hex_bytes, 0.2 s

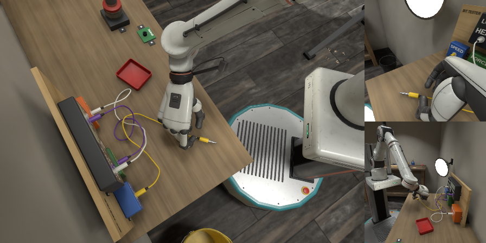R 107 710 207, 41 89 -19, -41 0 -91, 11, tips 24 43 155, 25 90 157, 9 62 106, -14 57 94, -30 55 85. Base. Camera 745, 8 94 33, 100 -9 0

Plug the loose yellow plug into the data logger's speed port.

83F8058A1800800800EAE800800800800800800800800800800800800800800800800800800
